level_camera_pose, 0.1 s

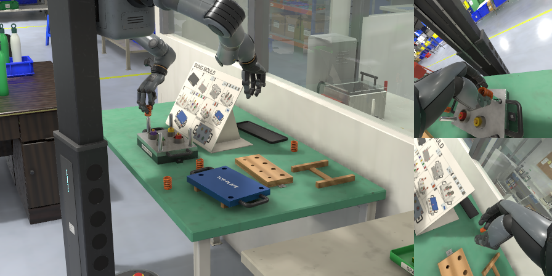R 157 576 2136, 0 100 1, 53 -1 85, 24, tips 17 26 124, 25 67 124, 6 67 124, -13 40 66. L -237 675 2294, 0 100 1, 52 0 85, 20, tips 17 -27 124, 25 -63 124, 6 -63 126, -14 -43 56. Base. Camera 828, 0 33 94, 100 1 0
R539644784500600501553499585024t500500500i500500500m500500500r500500500 L441669824500600501552500585020t500500500i500500500m500500500r500500500 B500500500

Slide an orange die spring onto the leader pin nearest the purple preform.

L441670823500600501552499585005t501483495i499507498m500510496
